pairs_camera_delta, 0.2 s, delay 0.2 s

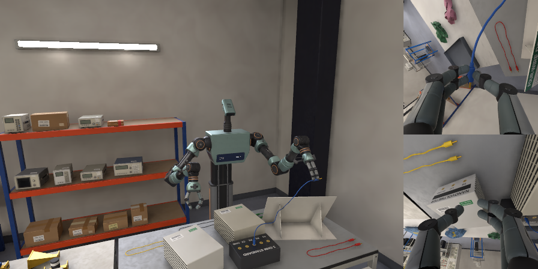R -46 436 1456, 3 97 -23, 97 3 24, 24, tips 0 -21 145, 12 20 146, -12 20 146. L 642 246 1361, 14 87 -48, 34 41 85, 5, tips 0 12 144, 12 -10 146, -12 -11 146. Base. Camera 939, -2 -98 -19

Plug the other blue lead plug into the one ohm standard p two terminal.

R: position x=-3 y=+1 z=+0 rotation rx=+0.0 ry=+0.0 rz=-0.3 grip=+1 thumb thumb_x=+0 thumb_y=-1 thumb_z=+0 index index_x=+0 index_y=+0 index_z=+0 middle middle_x=+0 middle_y=+1 middle_z=+0 | L: position x=-4 y=-2 z=+0 rotation rx=+0.0 ry=+0.0 rz=-0.3 grip=-5 thumb thumb_x=+0 thumb_y=-22 thumb_z=-12 index index_x=+0 index_y=+18 index_z=-9 middle middle_x=+0 middle_y=+17 middle_z=-8 | base forward=-18 left=-97 turn_left=-10.2
